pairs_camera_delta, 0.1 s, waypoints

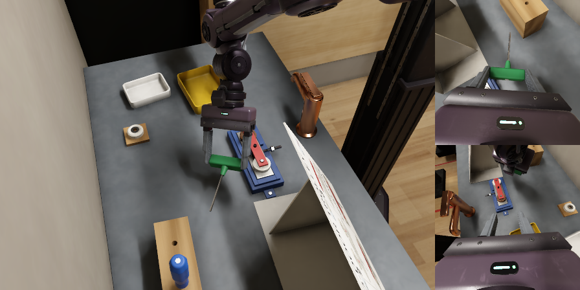R 35 -211 947, 8 100 4, -100 8 -4, 45. L 18 34 845, -6 98 21, -93 -13 35, 75. Base. Camera 774, -2 -63 -78

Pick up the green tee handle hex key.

R: position x=+0 y=+0 z=+0 rotation rx=+0.1 ry=+0.0 rz=+0.0 | L: position x=-15 y=-2 z=-32 rotation rx=+1.8 ry=-20.3 rz=-1.7 grip=-10 | base forward=+0 left=+0 turn_left=+0.0
